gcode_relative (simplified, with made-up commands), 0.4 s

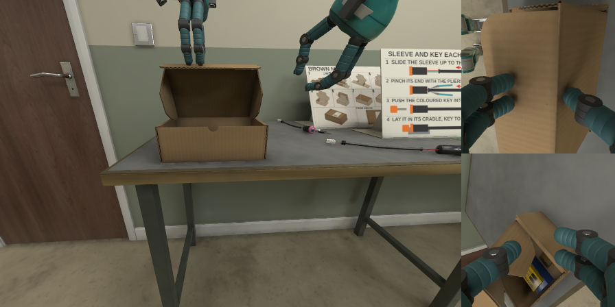R 553 -193 979, 61 30 -73, -59 -45 -67, 30, tips 0 -24 145, 12 22 147, -12 23 147. L 590 38 1009, -13 1 -99, 99 -6 -13, 44, tips 0 32 145, 12 -29 146, -12 -29 146. Base. Head -4 20. Camera 188 -6 944, 94 -6 -34, -7 -100 0

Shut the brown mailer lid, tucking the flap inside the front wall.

T1 G91 G1 X1.7 Y-12.3 Z10.3 A25.3 B6.8 C-3.9 S30.1
T2 G91 G1 X-3.6 Y1.3 Z-9.0 A-0.5 B-7.8 C0.0 S44.5
